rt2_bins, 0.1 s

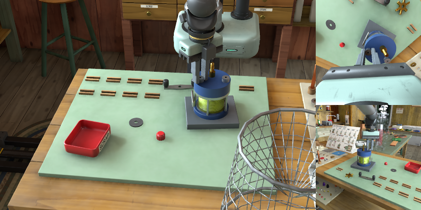R 609 25 156, 0 0 -100, -64 76 0, 18. Base. Camera 1685 81 855, -79 -13 -59, -14 99 -3

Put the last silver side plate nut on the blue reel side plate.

0 128 128 128 129 129 128 178 128 128 128
